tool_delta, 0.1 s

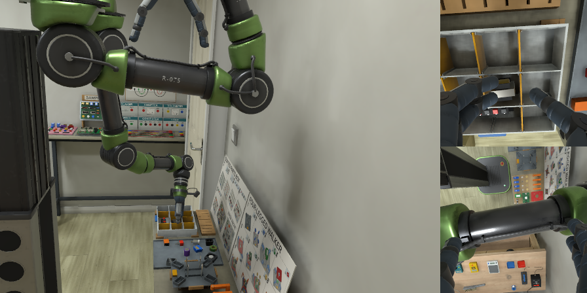R -106 6 773, 0 100 0, 98 0 19, 126, tips 0 -75 146, 12 74 147, -12 74 147. L -124 765 1369, -2 100 0, 4 0 -100, 38, tips 0 28 145, 12 -27 146, -12 -27 147. Base. Camera 1625, 2 30 95, 100 -8 0

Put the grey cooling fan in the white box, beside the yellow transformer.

R500500500500500500500 L529545498500501475503t500502500i500498500m500498499 B500500500
